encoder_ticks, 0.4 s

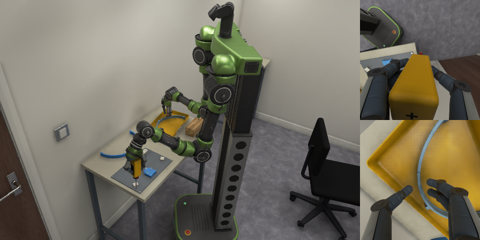R joints 48 -16 111 -10 -56 -163, 302 -489 908, 1 0 -100, -47 88 0, 29, tips 0 -24 146, 12 22 147, -12 22 147. L joints 8 3 124 -19 -91 -156, 486 315 1092, 0 0 -100, 78 63 0, 35, tips 0 24 143, 12 -28 146, -12 -28 147. Torso joints 769. Base. Camera 365 1376 2132, -8 -82 -57, -100 7 4
2595,1865,3311,1932,1413,188,29,0,-24,146,12,22,147,-12,22,147,2142,2082,3464,1833,1008,271,35,0,24,143,12,-28,146,-12,-28,147,769,0,0,2048

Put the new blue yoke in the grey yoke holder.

2423,1852,3383,1730,1232,665,30,0,-24,146,12,23,147,-12,23,147,2141,2083,3465,1833,1006,271,20,0,-12,124,12,7,132,-12,6,133,769,0,0,2048
